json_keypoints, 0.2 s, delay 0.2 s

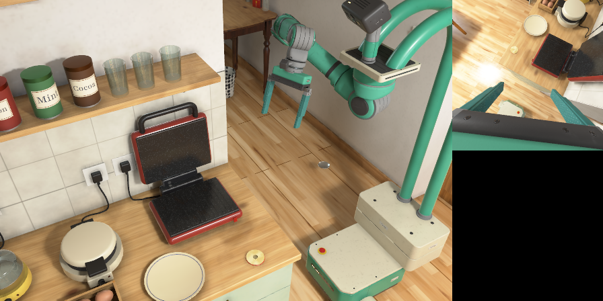R 446 -18 380, 31 13 -94, 34 -94 -1, 128. Camera 1156 1009 1225, -34 -70 -62, -89 45 -3
{"arm": {"points": [408.5, -33.6, 492.5, 420.7, 51.3, 380.6, 471.7, -87.6, 378.7]}}

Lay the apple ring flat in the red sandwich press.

{"arm": {"points": [451.4, 17.7, 424.7, 473.6, 105.3, 316.5, 523.6, -34.0, 315.2]}}
